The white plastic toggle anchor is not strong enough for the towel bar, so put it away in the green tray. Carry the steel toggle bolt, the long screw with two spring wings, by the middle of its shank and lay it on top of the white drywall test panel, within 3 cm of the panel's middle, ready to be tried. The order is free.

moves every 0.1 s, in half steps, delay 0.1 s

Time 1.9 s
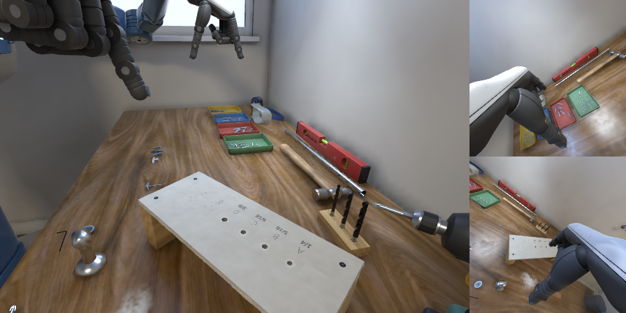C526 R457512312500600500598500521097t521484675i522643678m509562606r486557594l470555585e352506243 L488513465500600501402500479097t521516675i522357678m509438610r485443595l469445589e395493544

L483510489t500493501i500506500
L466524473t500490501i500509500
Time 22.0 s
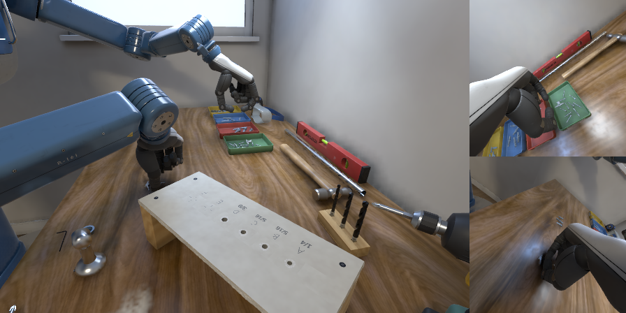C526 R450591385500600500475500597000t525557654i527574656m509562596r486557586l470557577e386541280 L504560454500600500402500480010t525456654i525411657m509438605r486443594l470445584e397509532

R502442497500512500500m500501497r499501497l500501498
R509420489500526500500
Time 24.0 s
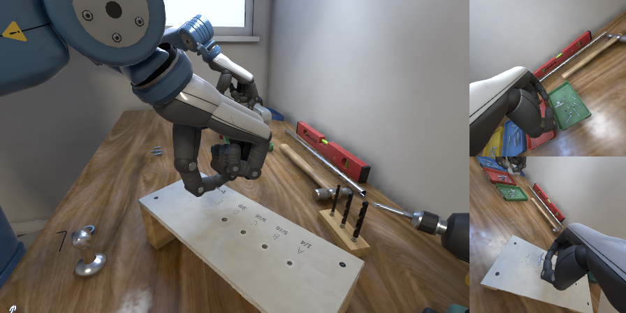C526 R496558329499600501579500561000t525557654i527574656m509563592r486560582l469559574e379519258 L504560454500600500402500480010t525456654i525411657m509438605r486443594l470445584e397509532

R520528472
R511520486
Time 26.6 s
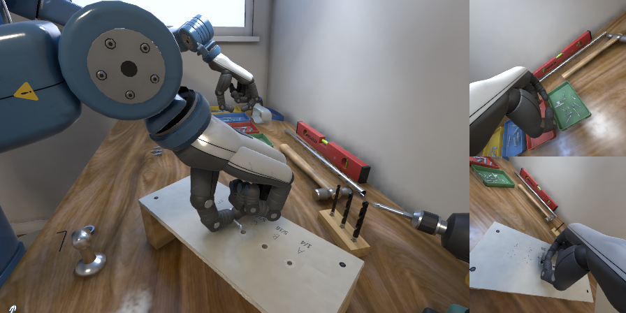C526 R502566322499600500584500553000t525556654i527575656m509563592r486560582l469559574e379522260 L504560454500600500402500480010t525456654i525411657m509438605r486443594l470445584e397509532

R496476502t500494500i499507500m500500503r500500504l501497504
R494464501t500490500i499510500m500496506r500499505l500499503
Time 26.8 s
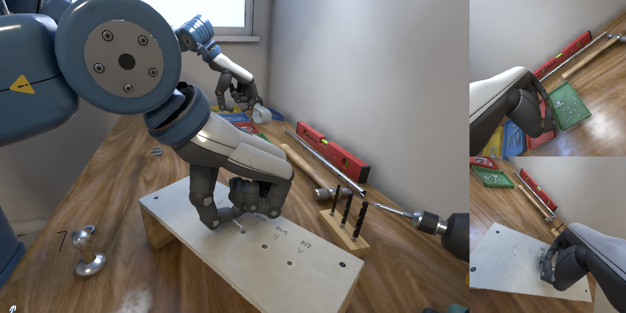C526 R502564322500600500585500553000t525554654i526578656m509563593r486559584l469557576e379521259 L504560454500600500402500480010t525456654i525411657m509438605r486443594l470445584e397509532

R488444503t500489500i499512500m500499509r500500505l500499502
R479428504t499488500i498511500r500500505l500500502
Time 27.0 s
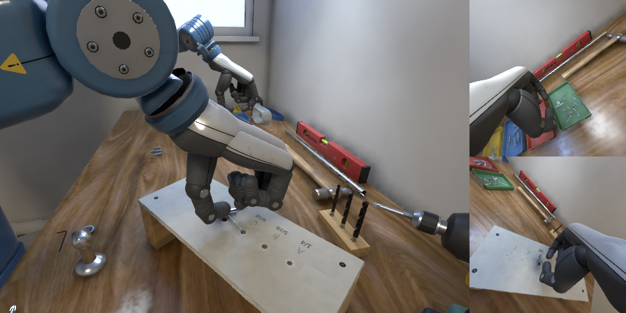C526 R502561322500600500585500553002t525549654i526583656m509560596r486559586l469557578e379520259 L504560454500600500402500480010t525456654i525411657m509438605r486443594l470445584e397509532

R468420505t499488502i498511500m499502507r500500503l501500502
R462424506t499491502i498508500r500500503l501500502
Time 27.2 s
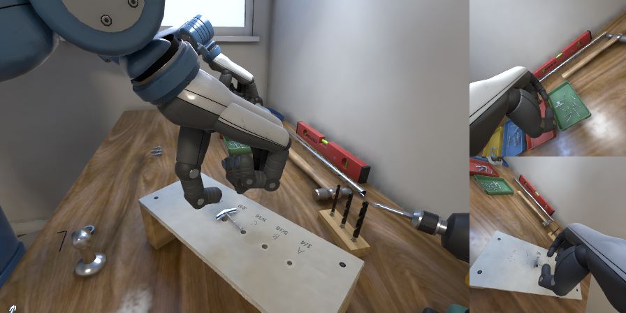C526 R499553322500600500585500553013t524541654i525591656m509561602r486559589l469557579e379517257 L504560454500600500402500480010t525456654i525411657m509438605r486443594l470445584e397509532

R462434506t500496500i499505500r500499502l500500502
R465444505m500500501r500499502l500500502
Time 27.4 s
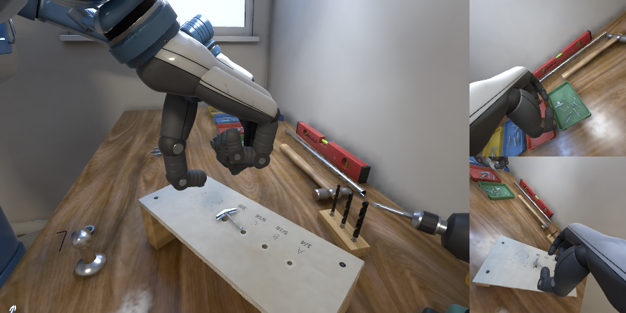C526 R496546323501600500585500553022t523535656i524596656m508562605r486559591l469557580e378513254 L504560454500600500402500480010t525456654i525411657m509438605r486443594l470445584e397509532

R472460503r500499502l500500502
R480476502r500499502l501500502
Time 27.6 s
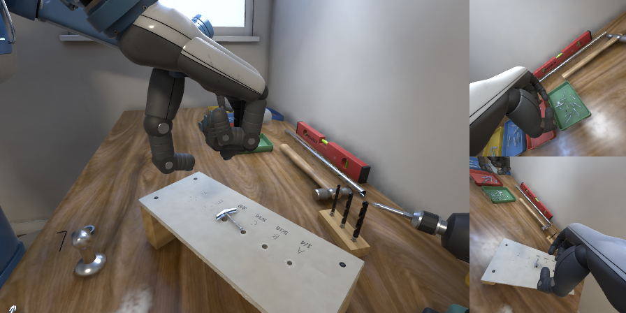C526 R492540323501600500585500553023t524535655i524597656m508562605r486558592l469557582e376510252 L504560454500600500402500480010t525456654i525411657m509438605r486443594l470445584e397509532

R490488502
Rl501499502
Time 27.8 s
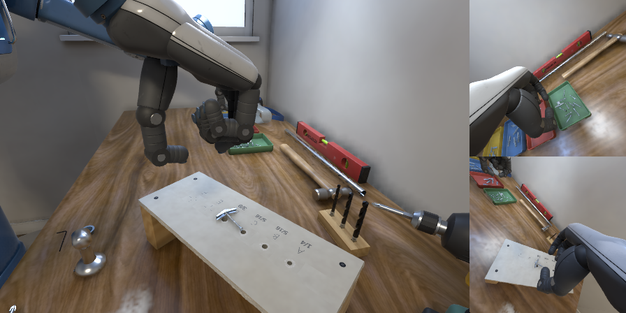C526 R491539323500600500585500553023t524535655i524597656m509562605r486557593l469556583e376508251 L504560454500600500402500480010t525456654i525411657m509438605r486443594l470445584e397509532

R497498500
hold
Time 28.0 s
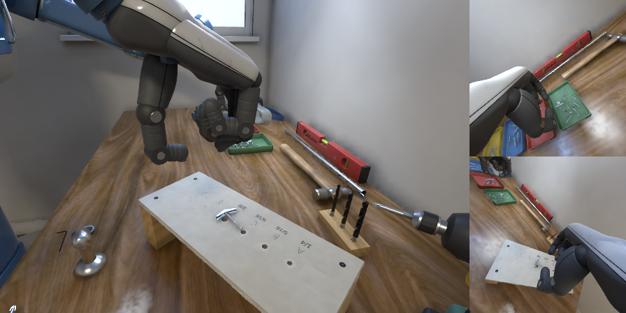C526 R491538323500600500585500553023t524535655i524597656m509562605r486557594l470556584e376508251 L504560454500600500402500480010t525456654i525411657m509438605r486443594l470445584e397509532

hold
hold
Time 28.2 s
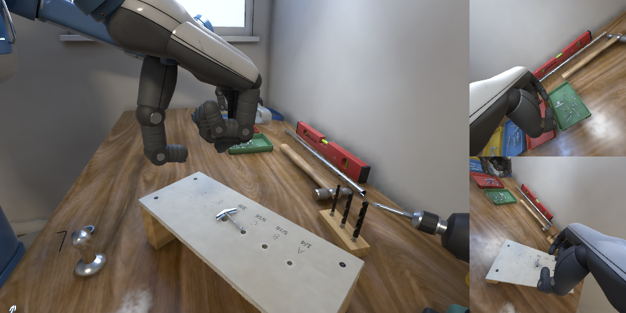C526 R491539323500600500585500553023t524535655i524597656m509562605r486557594l470555584e376508251 L504560454500600500402500480010t525456654i525411657m509438605r486443594l470445584e397509532

hold
hold
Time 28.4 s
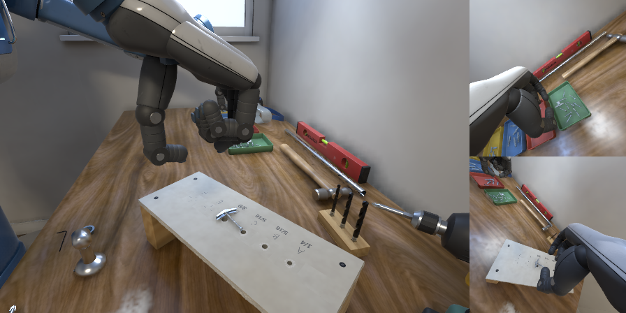C526 R491539323500600500585500553023t524535655i524597656m509562605r486557594l470555584e376508251 L504560454500600500402500480010t525456654i525411657m509438605r486443594l470445584e397509532

hold
hold
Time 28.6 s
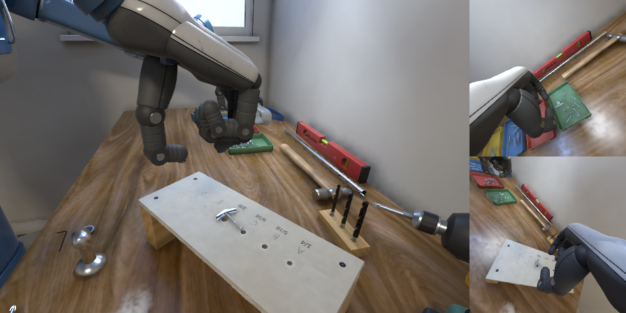C526 R491539323500600500585500553023t524535655i524597656m509562605r486557594l470555584e376508251 L504560454500600500402500480010t525456654i525411657m509438605r486443594l470445584e397509532

hold
hold
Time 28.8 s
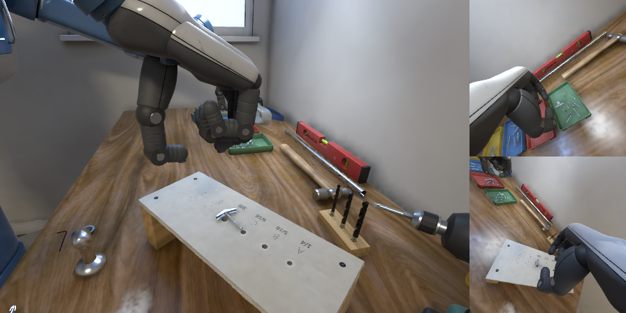C526 R491539323500600500585500553023t524535655i524597656m509562605r486557594l470555584e376508251 L504560454500600500402500480010t525456654i525411657m509438605r486443594l470445584e397509532

done
